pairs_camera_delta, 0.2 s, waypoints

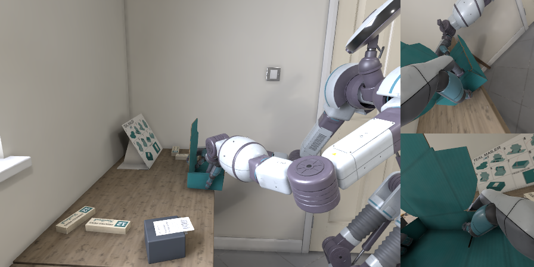R -31 173 1486, -25 68 -69, -96 -28 8, 0, tips 22 47 153, 30 65 154, 7 62 150. L 38 228 1256, -31 91 26, -12 24 -96, 7, tips 21 -44 154, 30 -72 155, 6 -72 154. Base. Camera 1333, 1 -97 -24

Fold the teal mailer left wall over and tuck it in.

R: position x=+1 y=+1 z=+0 rotation rx=-0.5 ry=+0.2 rz=-0.1 thumb thumb_x=-1 thumb_y=+0 thumb_z=+0 index index_x=-1 index_y=+0 index_z=+0 middle middle_x=-1 middle_y=+0 middle_z=+0 | L: position x=+0 y=+0 z=+0 grip=+7 thumb thumb_x=+0 thumb_y=+5 thumb_z=-1 index index_x=+0 index_y=-6 index_z=+0 middle middle_x=+0 middle_y=-6 middle_z=+0 | base forward=+0 left=-1 turn_left=+0.0
